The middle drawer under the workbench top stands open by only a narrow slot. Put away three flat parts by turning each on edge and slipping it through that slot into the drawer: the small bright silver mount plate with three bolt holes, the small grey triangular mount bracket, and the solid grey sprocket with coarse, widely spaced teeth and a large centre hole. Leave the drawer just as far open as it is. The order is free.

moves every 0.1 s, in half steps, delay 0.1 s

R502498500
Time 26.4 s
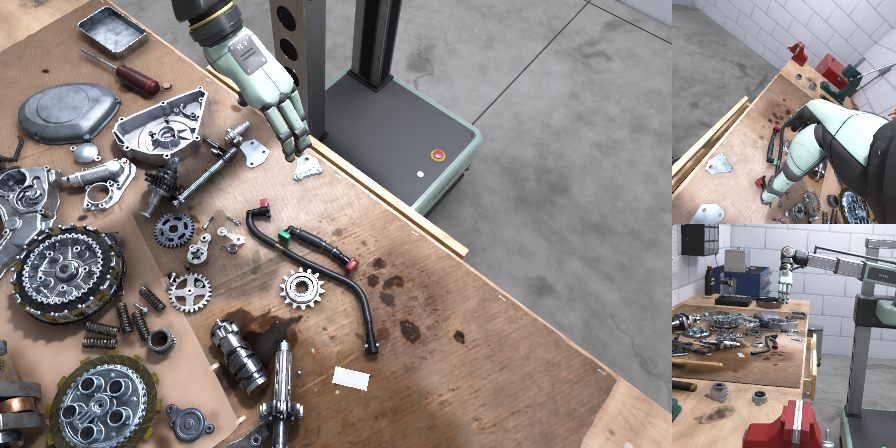C562 R485638361500600500574500432096t515488623i521606624m504606625r487607622e478591396

hold
Ri501500500r500489501
Ri502500500m501500500r500458494
Rm502500500r502437467
Rm502500500r503452448
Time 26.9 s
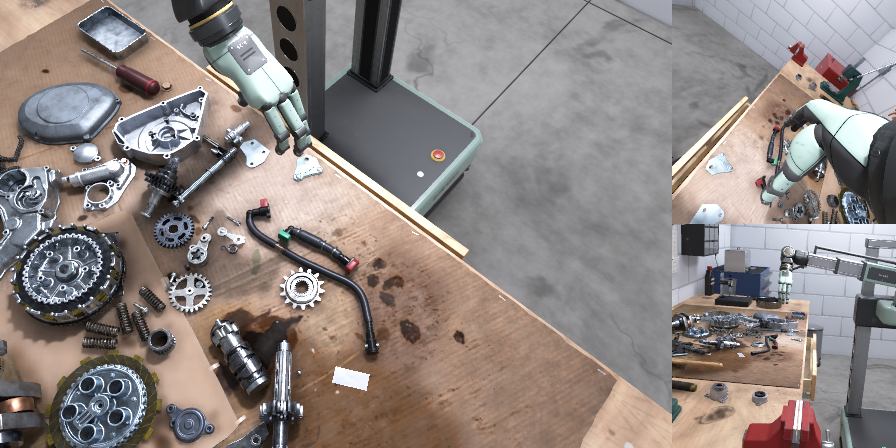C562 R485638361500600500574500432096t515488623i523605624m505606625r487574619e478591396

Ri501500500r502481459
Rr501497481
Rr500499493
Ri500498501r500500495
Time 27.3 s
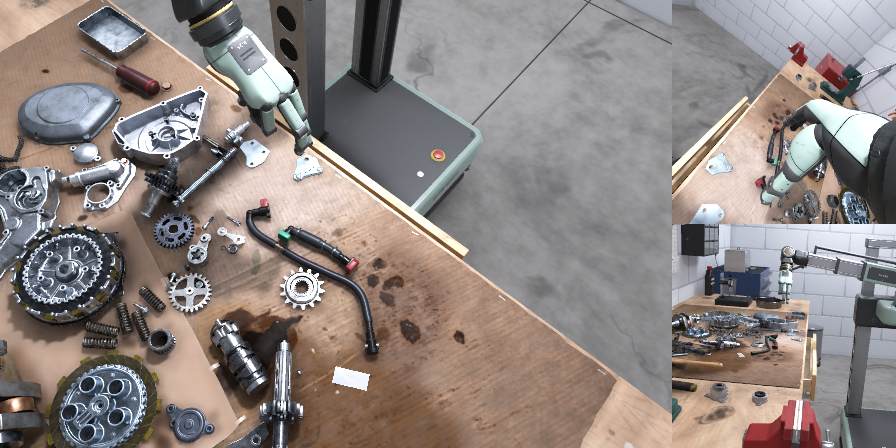C562 R485638361500600500574500432096t515488623i524605624m506606625r490540570e478591396

R504496500498502502500t500504501i500493501m500496500
R504492504493508507500t500507501i500490501m500493500
R507486507487514511500t500509501i500490500m500490500
R509480513481520514500t500510501i500490500m500490500
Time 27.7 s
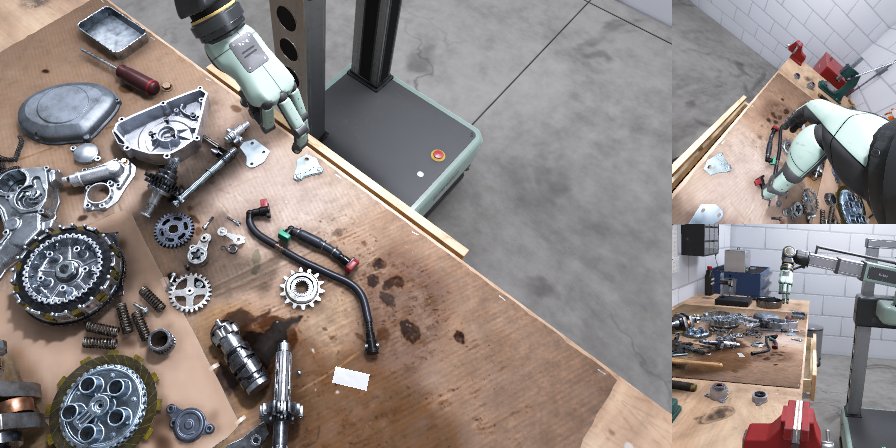C562 R485638361498600498572500430090t515493624i524596626m506601625r490540566e479591397

R514472519483526513500t500510500i500490500m500490500
R516464525489532507500t500511500i500496500m500490500
R519460531500536498500t500510500i500496500m500494500
R519458533509536491500t500504500i500496500m500495500
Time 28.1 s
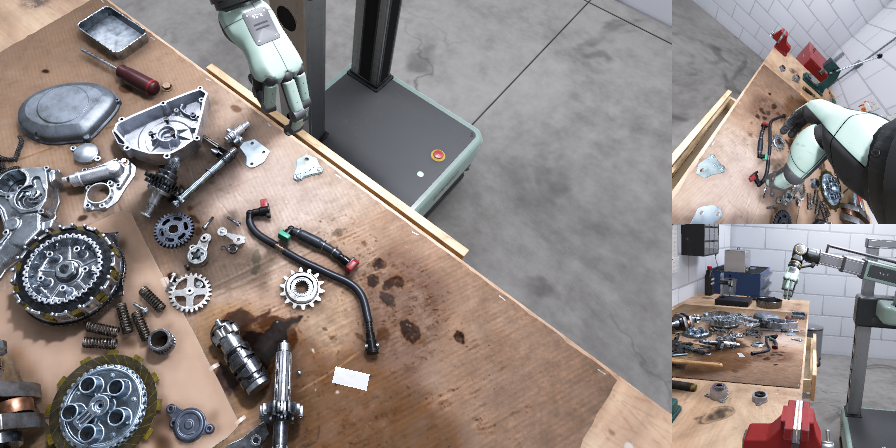C562 R487633365491599490559497420065t515507625i524586626m506588625r490540566e487588407

R519464535513536487500t500503500m500496500
R519470535513534487500t500510499i500496499m500494499r500500499
R517482533509530489500t499500500i500499500m500499500r500500499
R514490529505526492500t500504500i500498500m500497500
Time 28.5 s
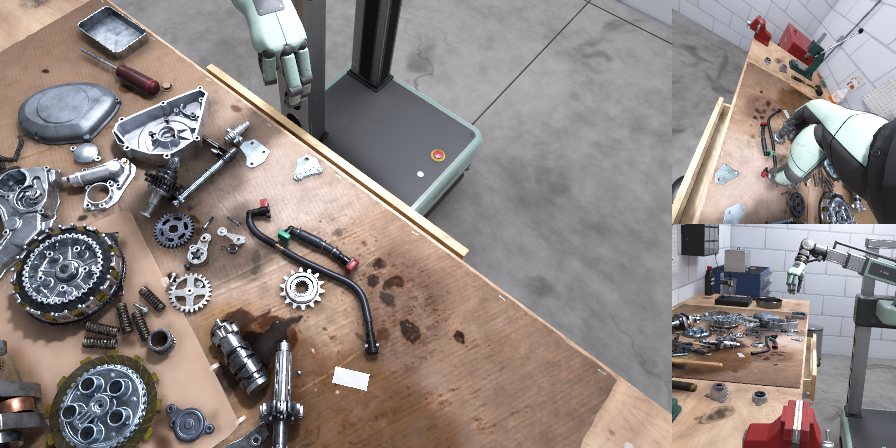C562 R490627371497600498541500409051t515515624i523581625m506582625r490540566e492583414

R512496519502518496500t500497500i500501500m500501500r500500501
Rt500498500
hold
hold
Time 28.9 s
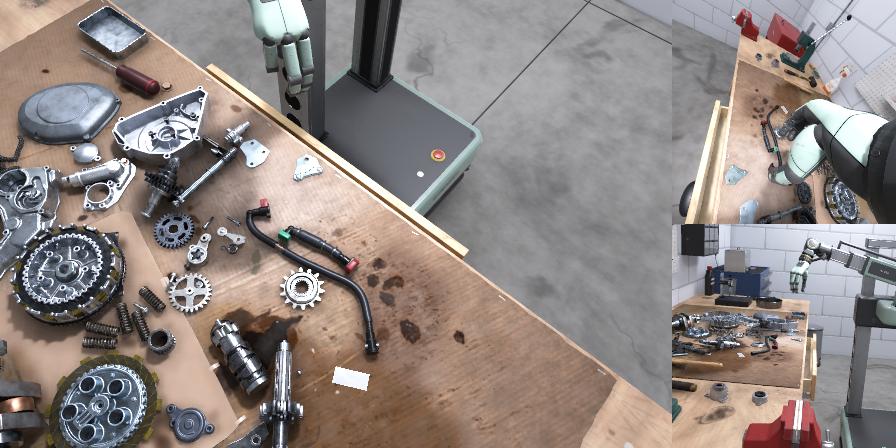C562 R491626375500600500531500405055t515512624i524582625m506582625r490540566e495582418

hold
hold
hold
R504498500
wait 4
R502504498e500506498
R502516498e500516500
R502530498e500532498
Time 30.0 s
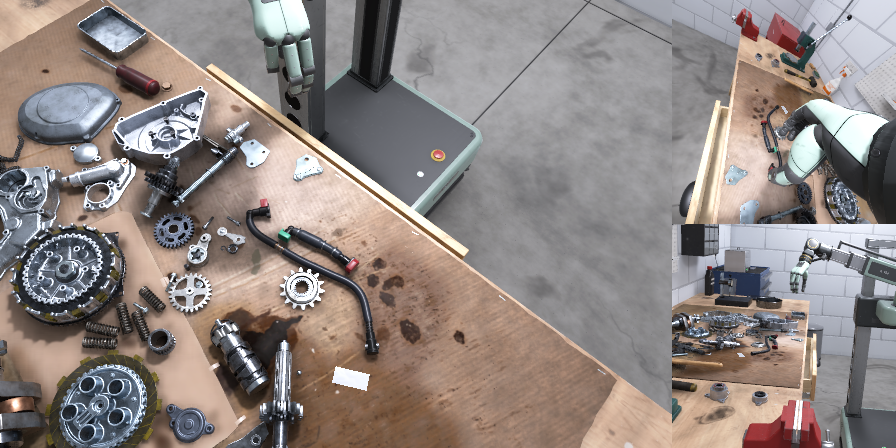C562 R492627375500600500531500405055t515512624i524582625m506583625r490540566e496582418

R502542500e500544500
R504554500e502556500
R502564500e500564500
R502562500e500562500
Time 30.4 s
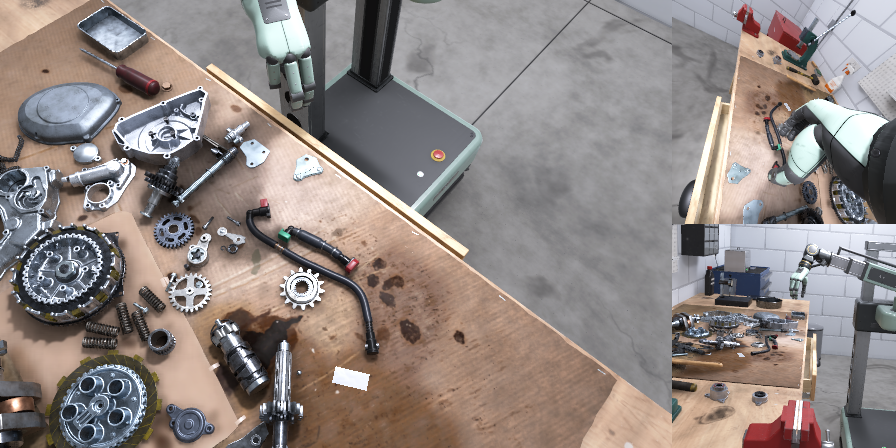C562 R492635375500600500531500405055t515512624i524582625m506583625r490540566e496589418

R502556500e500556500
R502540498e500542498
R502538498e498540500
R502538498e498542498
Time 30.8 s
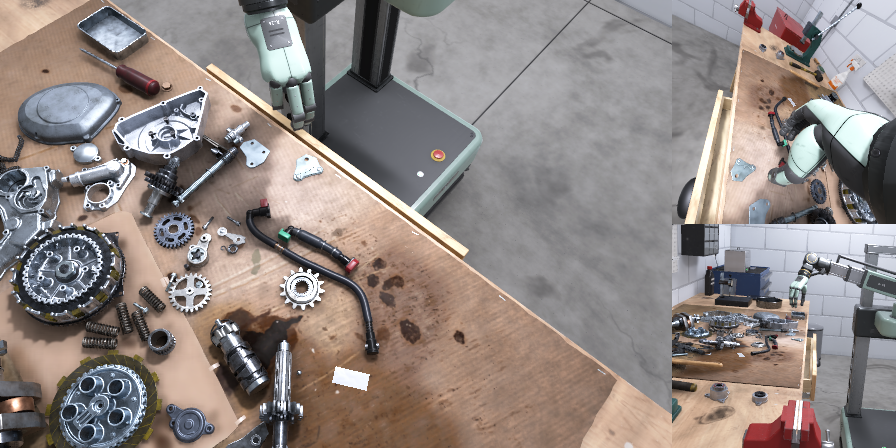C562 R492645374500600500531500405055t515512624i524582625m506583625r490540566e496599418

R502546500e500548500
R502544500e500546500
R502544500e500546500
R502546500e500548500
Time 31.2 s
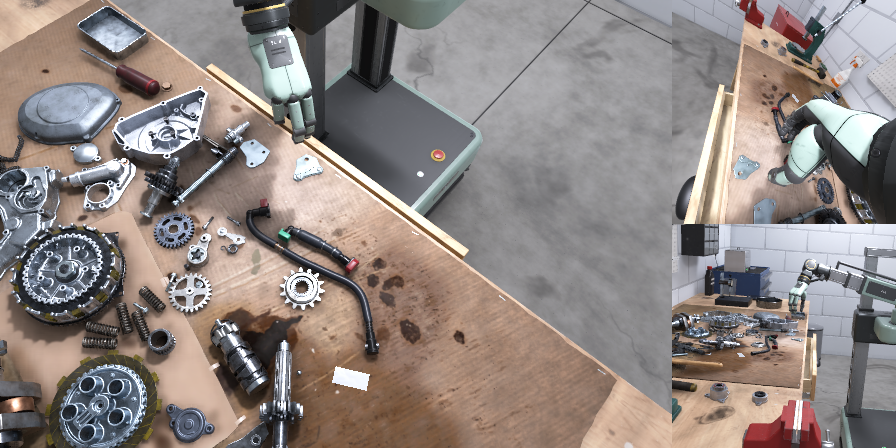C562 R492652375500600500531500405055t515512624i524582625m506583625r490540566e496607418

R502548500e500550500
R502548500e500550500
R502548498e500550498
R502546498e500548498
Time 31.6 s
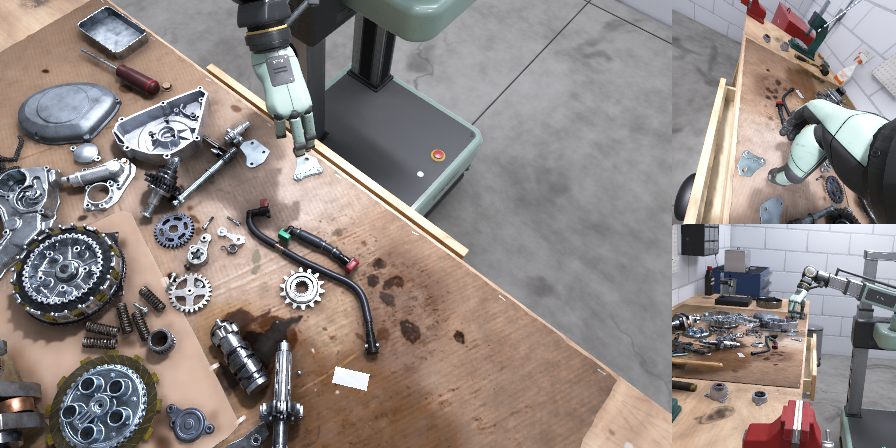C562 R492661375500600500531500405055t515512624i524582625m506583625r490540566e496615418

R502546498e500548498
R502546500e500548500
R502544500e500546500
R502534500e500538500
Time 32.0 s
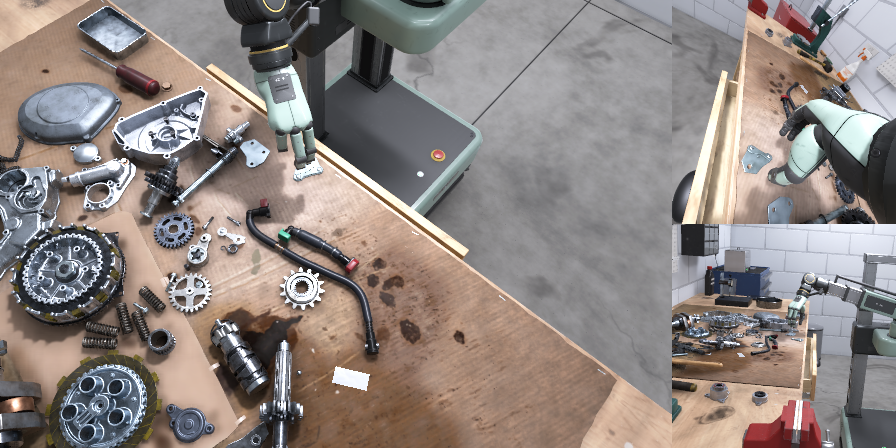C562 R492670374500600500531500405055t515512624i524582625m506583625r490540566e496624418

R502520500
hold
hold
hold
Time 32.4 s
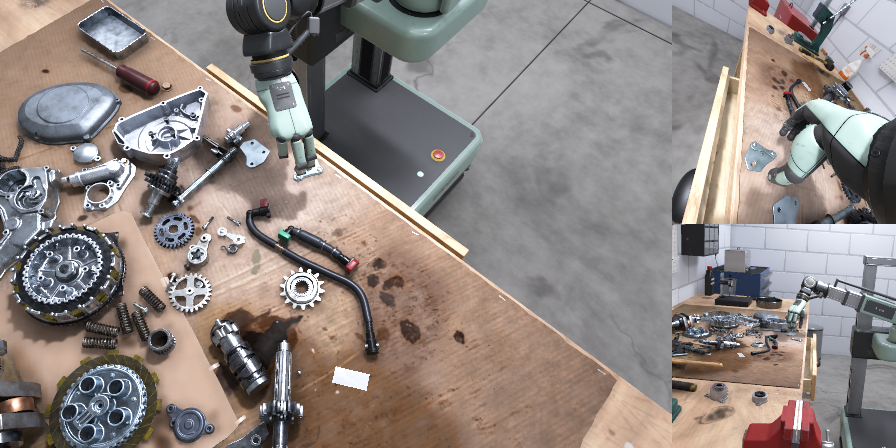C562 R492673375500600500531500405055t515512624i524582625m506583625r490540566e496629418

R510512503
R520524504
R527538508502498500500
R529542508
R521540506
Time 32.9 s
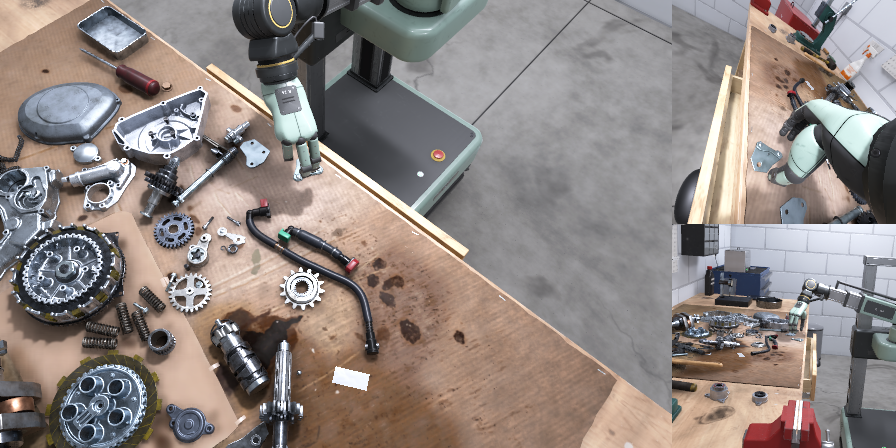C562 R494677375500600500531500405055t515512624i524582625m506583625r490540566e498632419

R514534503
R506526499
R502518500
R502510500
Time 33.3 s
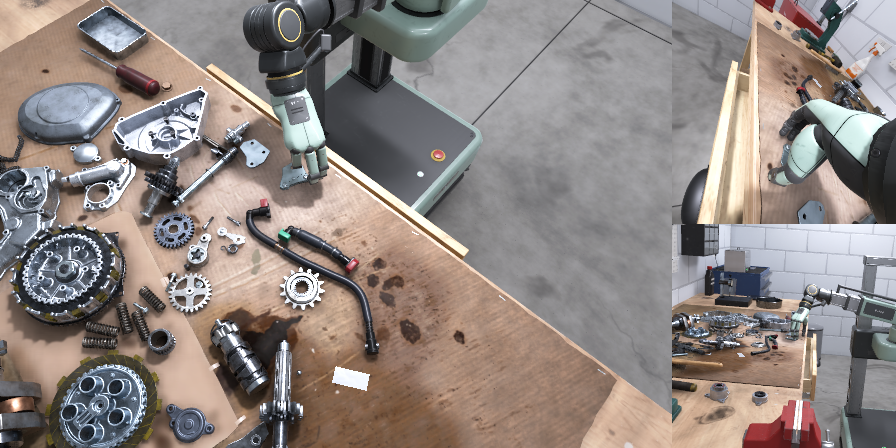C562 R497683376500600500532501405055t515512624i524582625m506583625r490540566e500637420

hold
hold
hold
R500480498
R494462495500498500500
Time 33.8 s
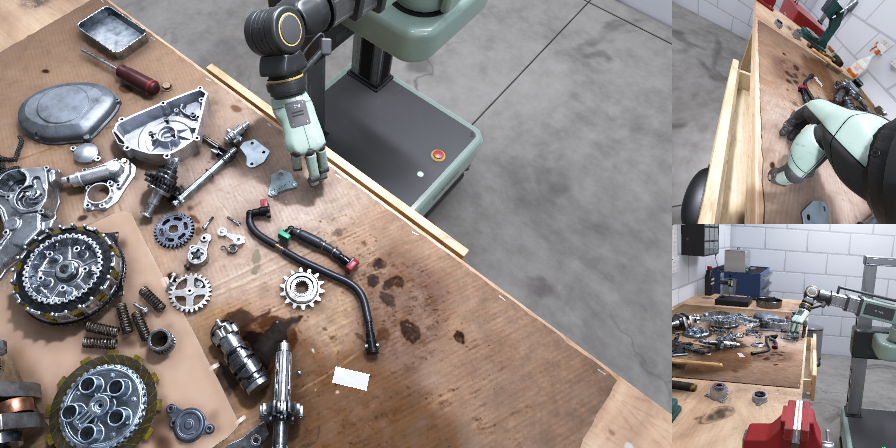C562 R497685376500600500532501405055t515512624i524582625m506583625r490540566e500638420

R474450480500490500500
R453452466500482498500
R438464455500474498500
R436478453500470500500
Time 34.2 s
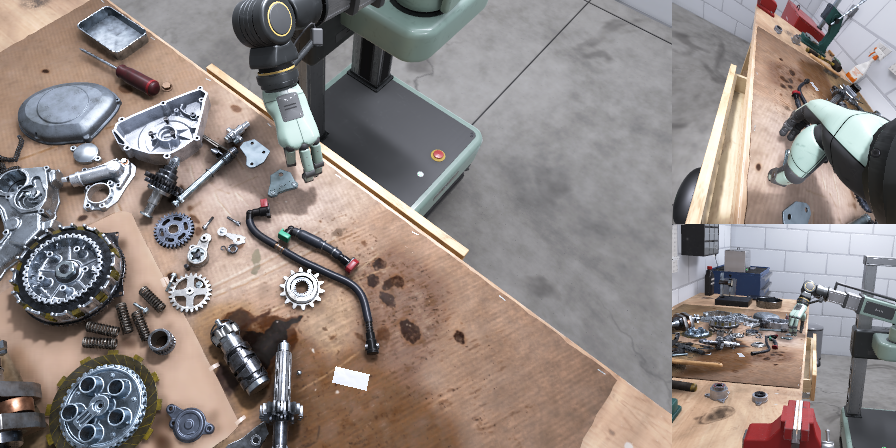C562 R493677374500600500537500407055t515512624i524582625m506583625r490540566e495632416

R445490460500472500500
R459496469500478500500
R476498482
hold
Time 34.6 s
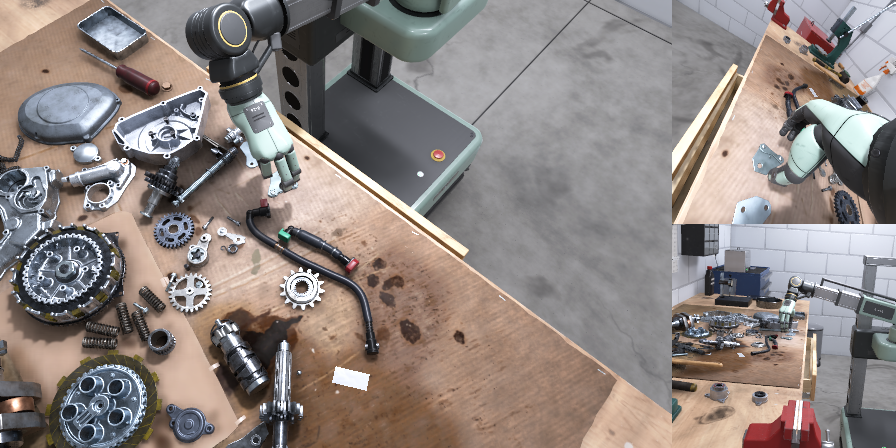C562 R483675366501600500552500414055t515512624i524582625m506583625r490540566e482629406

hold
hold
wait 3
R508506503500508500500
R515516507500516500500
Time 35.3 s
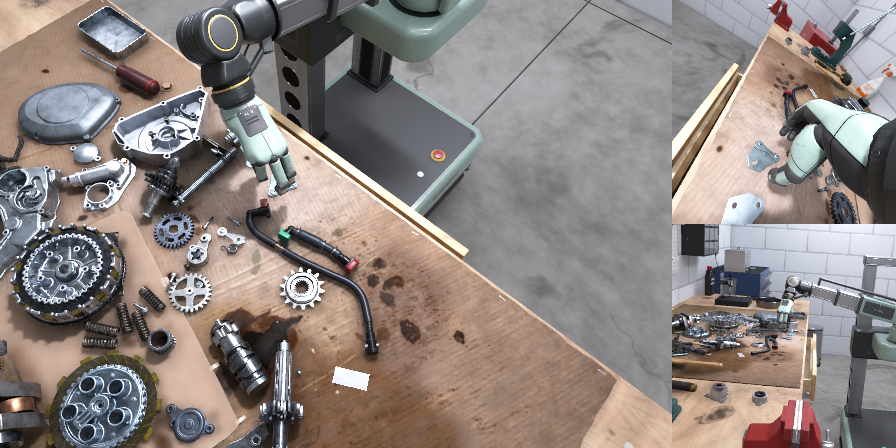C562 R481675366501600500553500415055t515512624i524582625m506583625r490540566e480629405

R521526510500526502500
R523530510500528502500
R519532508500522500500
R512532505500512500500
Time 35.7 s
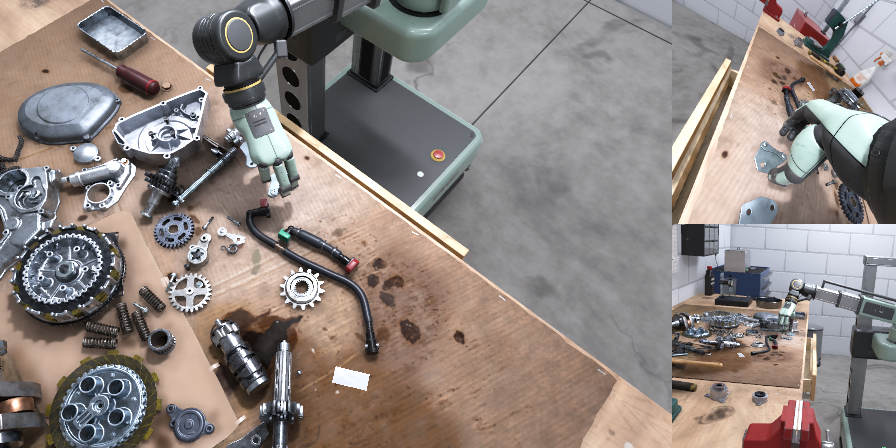C562 R484679367500600500542500409055t515512624i524582625m506583625r490540566e485632409

R506528501
R504518500
R502510500
hold
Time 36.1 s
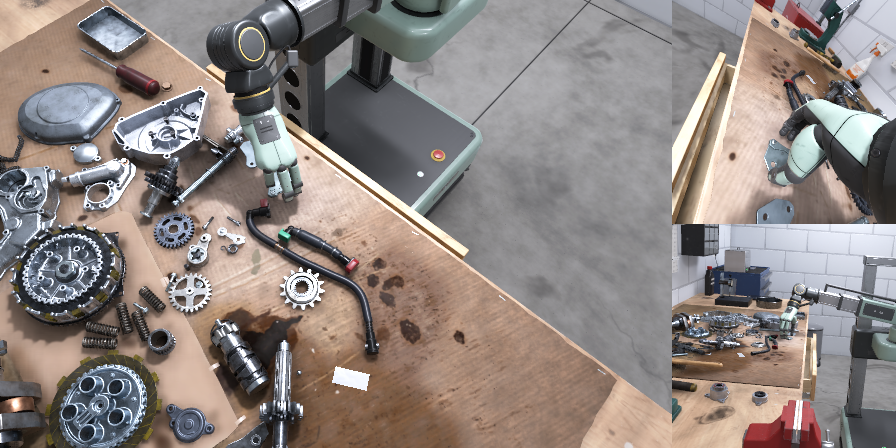C562 R485684368500600500537500407055t515512624i524582625m506583625r490540566e488637410

hold
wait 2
R502500498
R502502498
R502504498
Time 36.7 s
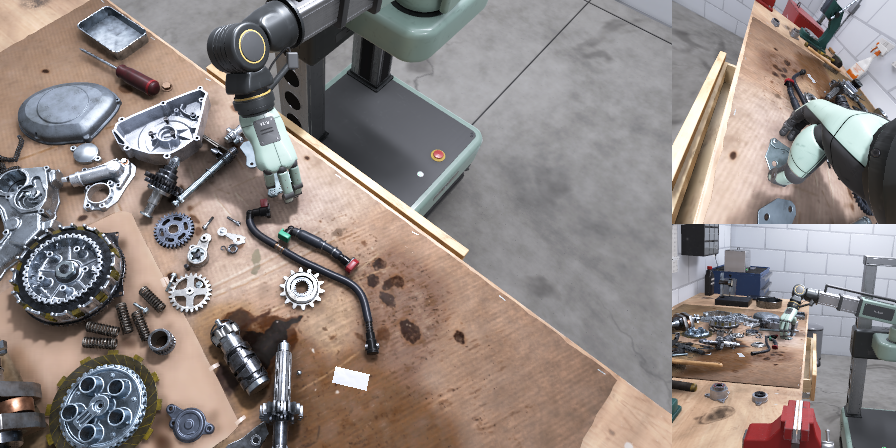C562 R485684368500600500537500407055t515512624i524582625m506583625r490540566e488637410

R502504500
R502504500
R502504500
R502506500
R502498500m500500501
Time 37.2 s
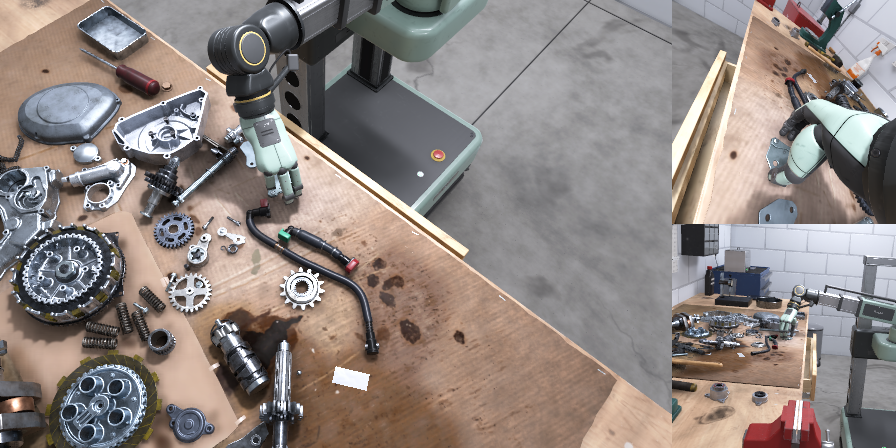C562 R485685368500600500537500407056t515512624i523582625m506583625r490540566e488638410

hold
Rm501500501
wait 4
R502498500t500502500i500498500m500498500
Rt500505500i500495500m500494500
hold
Rt500504500i500495500m500494500
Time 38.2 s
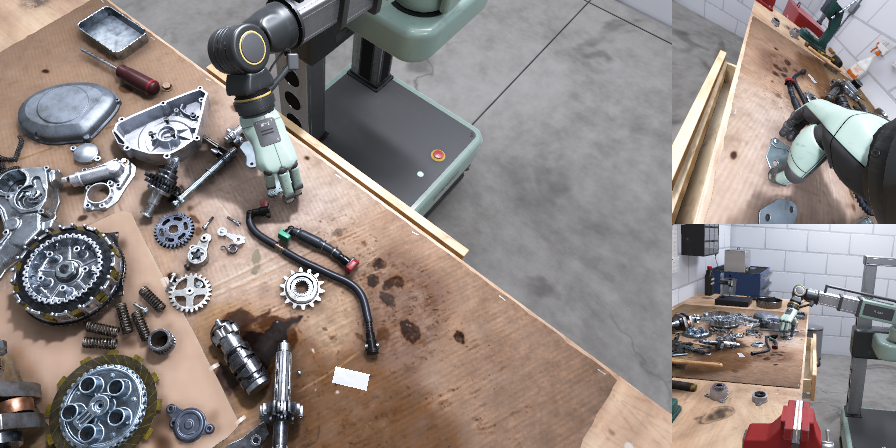C562 R485685368500600500537500407051t515513624i523580625m507580626r490540566e488638411

Rt500504500i500495500m500494500
R502498498t500504500i500496500m500494500
Rt500504500i500496501m500499500
Rt500505500i500496500
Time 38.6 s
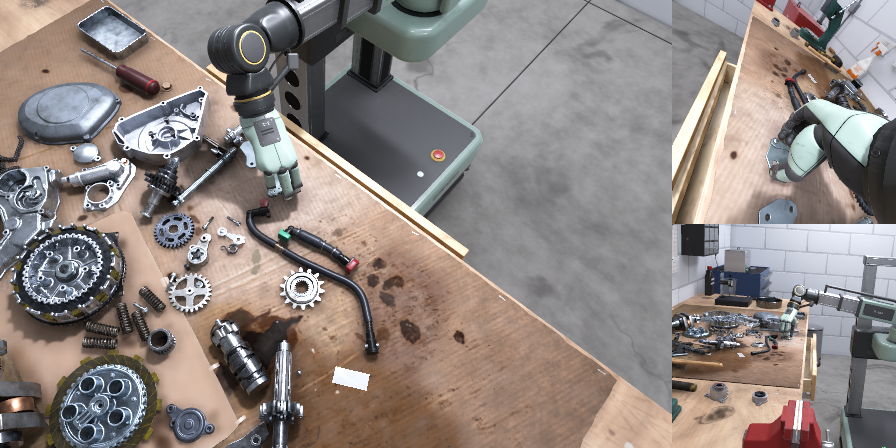C562 R485685368500600500537500407041t515518625i523573625m507573626r490540566e488638410

Rt500505500i500495500
Rt500505500i500499500
Rt500503499i500498499m500497499r500500499
Rt501507499i500495499m500495499r500500497
hold
Rt501509498r500500497
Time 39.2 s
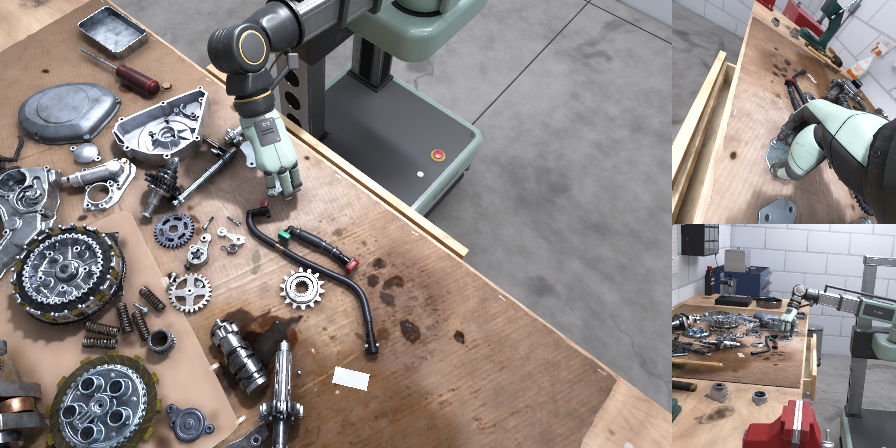C562 R485685368500600500537500407036t515520625i524571625m507572625r490540565e488638410

Rr500500497
Ri499496499r500500497
hold
Rt501508499r500501497
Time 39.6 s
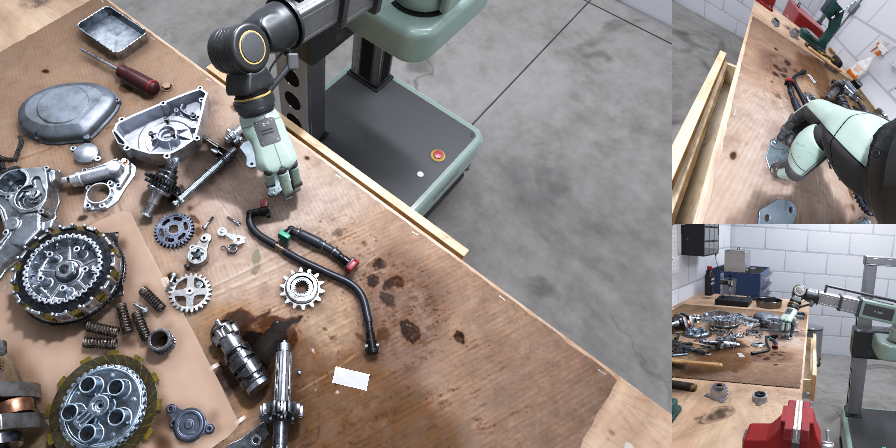C562 R485685368500600500537500407036t515520624i524571625m507572626r490540561e488638410

R502500500500502502500
R512500497500506502500
R521500492500514500500r500501499
R539500487500522500500
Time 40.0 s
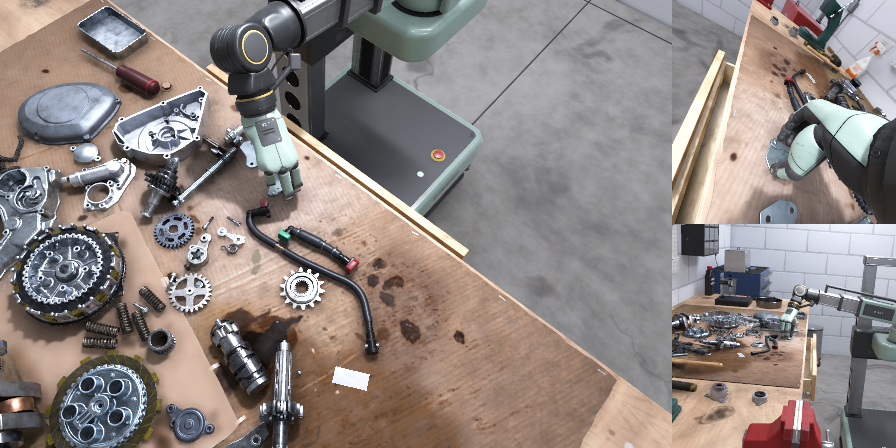C562 R486685367500600500535500406036t515520625i523570625m507572625r490541558e489638411

R551500482500530500500
R562500479500536500500
R568500476500540500500
R572500474500542500500
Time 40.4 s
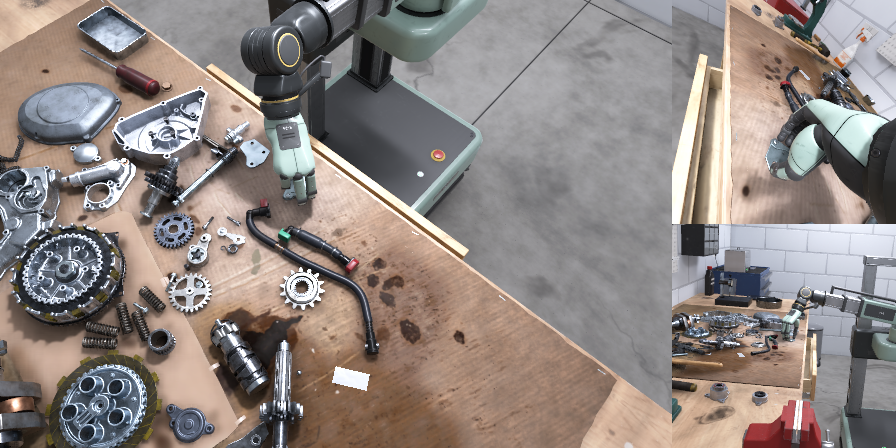C562 R495685364500600500517500401036t515520625i523570625m507571625r490542558e499638411

R574500474500542500500
R574500474500544500500
R574500474498544502500
R574500474498544502500
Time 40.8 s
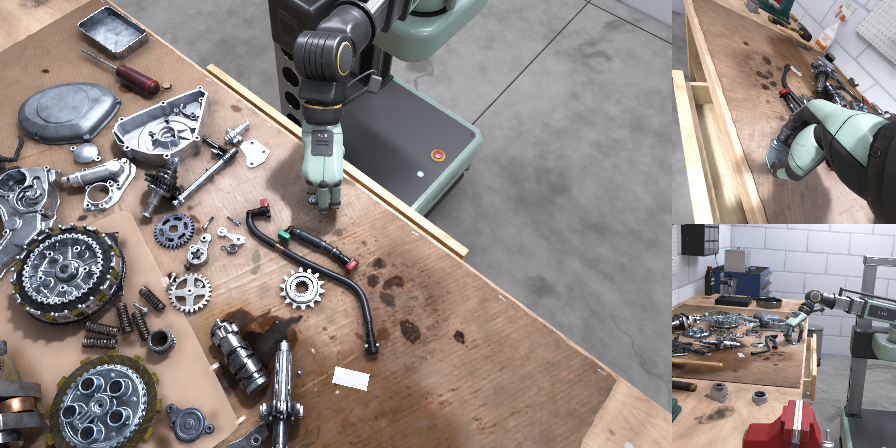C562 R507685360500600501491501400036t515520625i523570625m507571625r490542558e515638409

R574500474500542500500
R572500472500542500500
R572500472500544500500
R572500472500544500500
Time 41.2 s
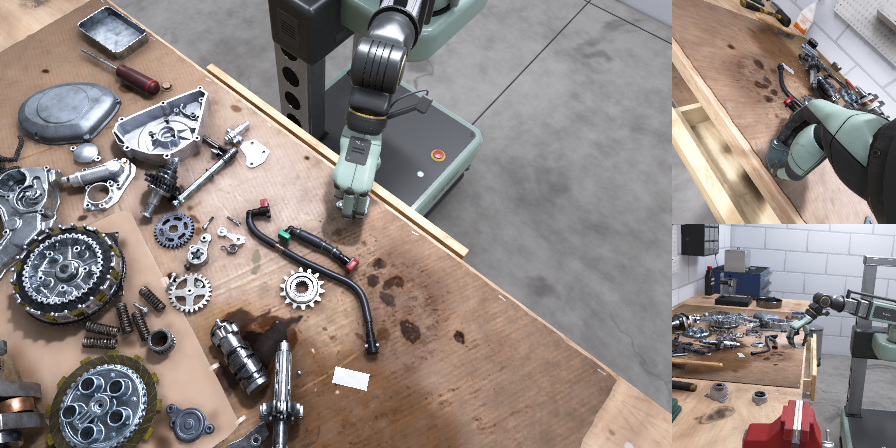C562 R520685355500600500465500406036t515520625i523570625m507571625r490542558e532638406

R572500474500544500500
R564500477500538500500
R556500479500534500500t500509498
R543500484500526500500
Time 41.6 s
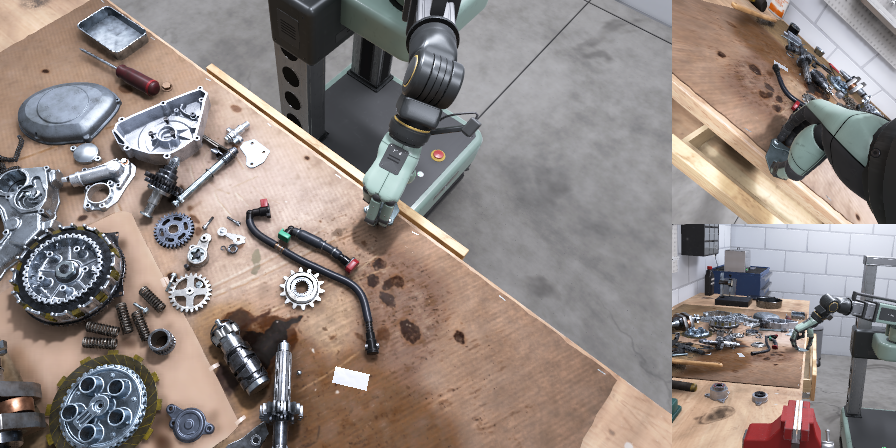C562 R531685351499600500443500418035t515520625i523570625m507571625r490542558e547638401

R531502487500518500500
R517502493500510500500
Rt501506499
Rt501503500i500501500m499500500r500500501
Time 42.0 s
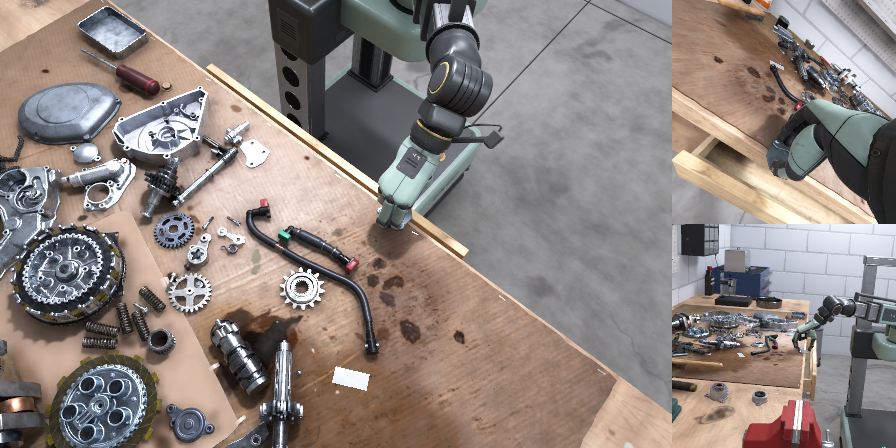C562 R536684349499600500434499425033t514522624i523569625m507571625r490542558e554638397

Rt501496500i500507500m500506500r500499505
Rt500491500i501511500m500509500r500499505
Ri501511501m500509500r500499506
Ri501508501r500499504
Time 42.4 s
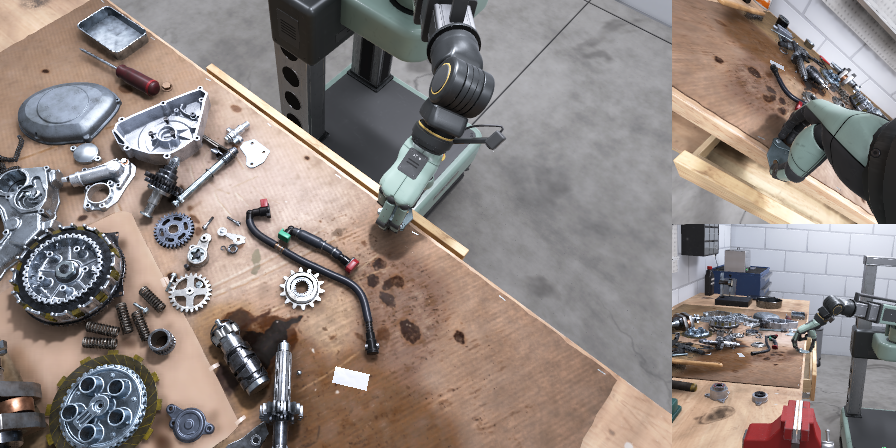C562 R537685349499600500434499425046t515516624i524577625m506578625r490541562e555638397

Ri500502500m500501500
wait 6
R500500500
hold
hold
R502484500500506500500
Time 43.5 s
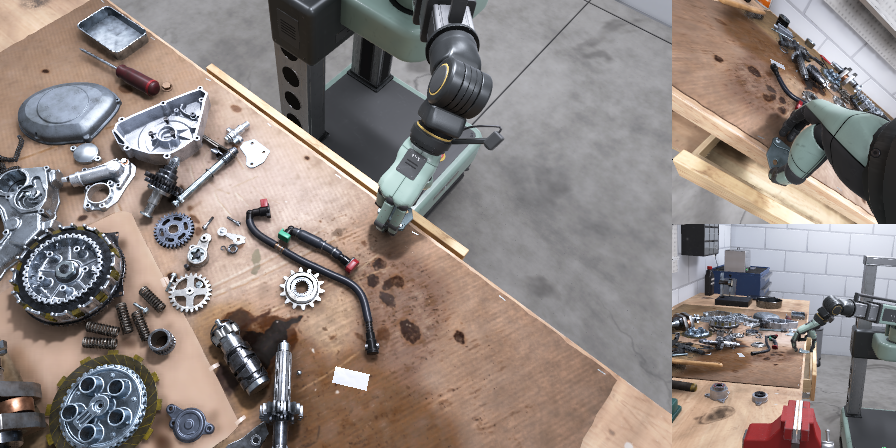C562 R536685349499600500434500425052t515513624i524581625m506580625r490540566e554638397

R504470502500512500500
R508464505496520504500
R513470509491524511500
R517482513484522521500
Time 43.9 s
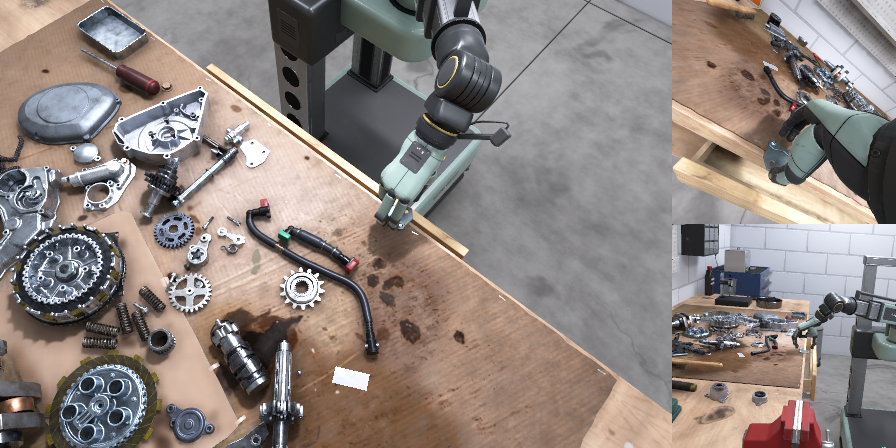C562 R537681350498600499428498430052t515513624i524581625m506580625r490540566e556635396

R521494514478516530500
R521502516475510536500
R523506516475506538500
R523506516475504538500
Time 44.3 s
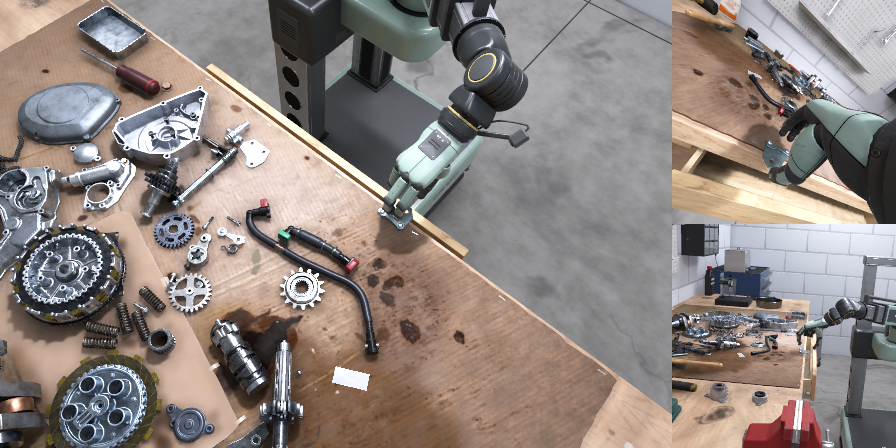C562 R539679352480597487424476439052t515513624i524581625m506580625r490540566e566639402

R523508516475502538500
R521510514473502538500
R519512514473502538500
R519512512475502538500
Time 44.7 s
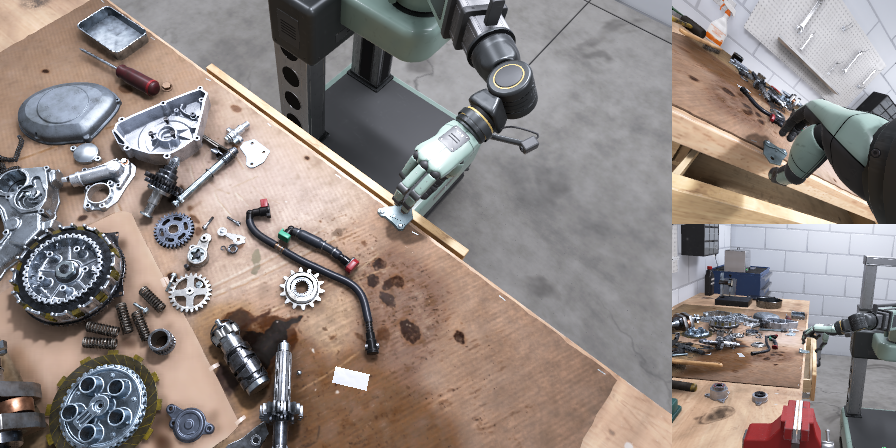C562 R542680354458587473432450447052t515513624i524581625m506580625r490540566e576650409

R519514512475502538500
R517514511475502538500
R515516509475502538500t500502500i500498500m500498500
R511520507475500540500i500499500m500499500
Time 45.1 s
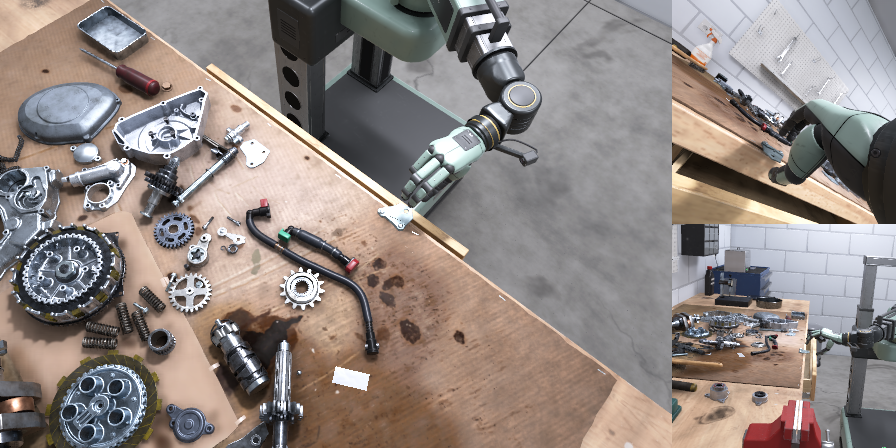C562 R545682356439569462445428457052t515513624i524581625m506580625r490540566e582663414

R508522503475498540500t501507500i500497500m500497500r500500499
R504524502477498540500t500503500r500500501
R502524500477498538500t500504500i500495500m500495500r500500501
R491522493483498532500t500503500i500495500m500495500
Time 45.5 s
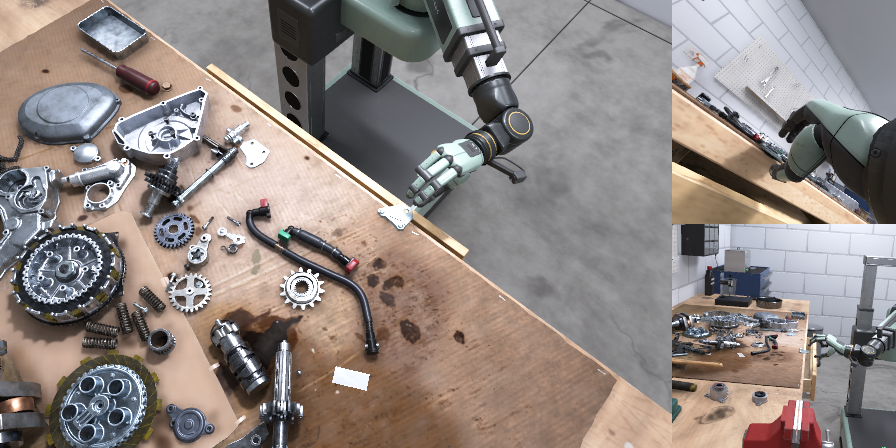C562 R545685356425546453466411469044t515518624i524578625m506577625r490540566e585677415

R481516488486498523500t500503500i500495500m500495500
R472508482493500513500t500503500i500496500m500495500
R470504480t500503500i500496500m500495500
R481500486t500503500i500496500m500496500
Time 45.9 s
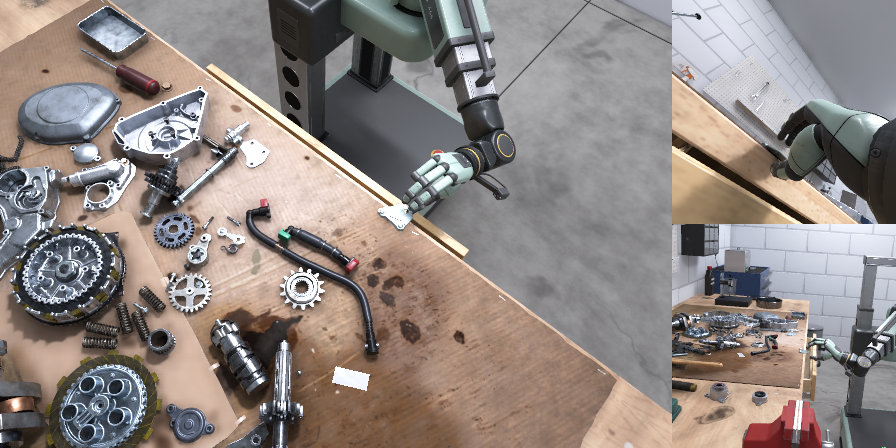C562 R542687354420532449478405476034t515522624i524572625m506570625r490540566e582688413

Rt500503500i500496500
R498498498t500500501i500501500
Rt500505499i500498499m500497499r500500498
Rt500501500i500499500m500500501r500500499
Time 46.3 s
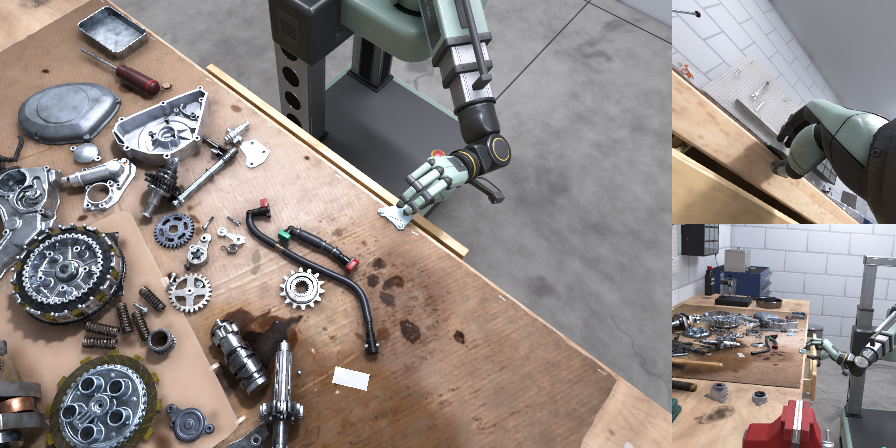C562 R540687353420532449478405476029t515524625i524569625m506567625r490540566e580688411

Rt500503500i500497501m500499501
Rt500503500i500497500m500496500r500500501
Rt500504500i500495500m500494499
Rt500504500i500495500m500494500
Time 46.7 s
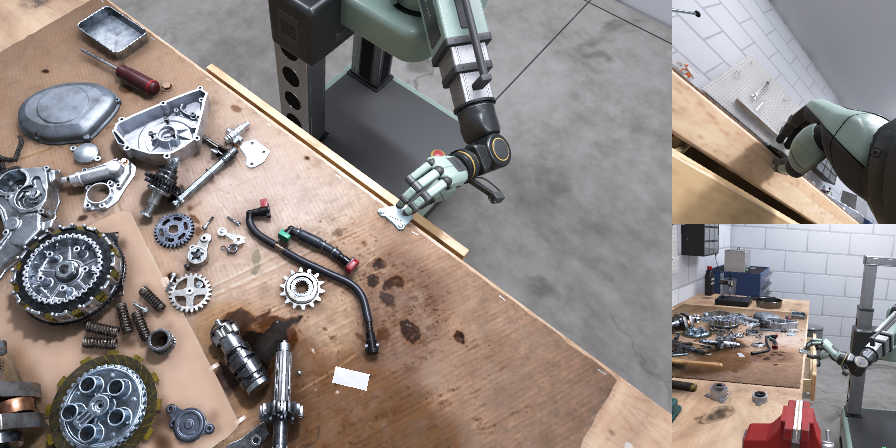C562 R540687353420532449478406476021t515528624i524565625m506564625r490540566e580688411

Rt500504500i500496500m500495500
Rt500504500i500495500m500495500
Rt500504500i500495500m500495500
Rt500504500i500495500m500495500
